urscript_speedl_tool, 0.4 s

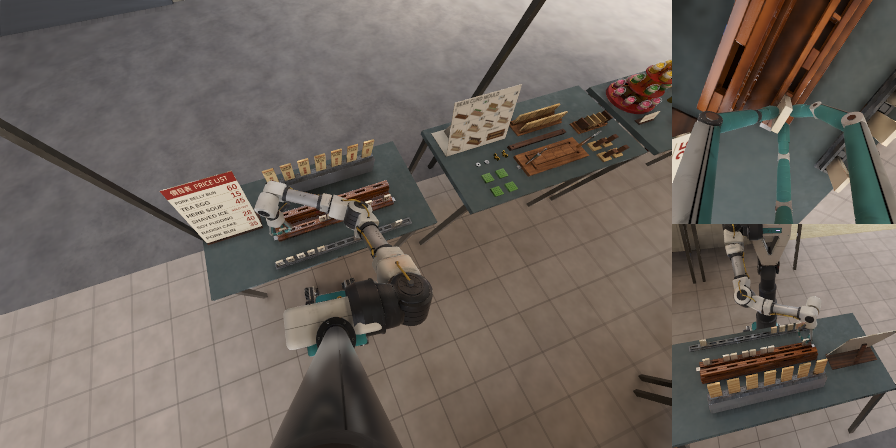R -272 1081 381, 0 100 0, 33 0 -94, 14, tips 0 -13 200, 12 6 200, -11 6 199. Base. Camera 1159, 0 93 36, 100 0 0

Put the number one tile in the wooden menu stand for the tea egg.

speedl(in_tool([-0.001, -0.001, 0.005, 0.00, 0.00, 0.00]), a=5)
rq_move(238)
set_thumb([0.000, -0.008, 0.003])
set_index([0.002, 0.008, 0.002])
set_middle([-0.003, 0.011, 0.002])
set_base([0.000, 0.000, 0.000])
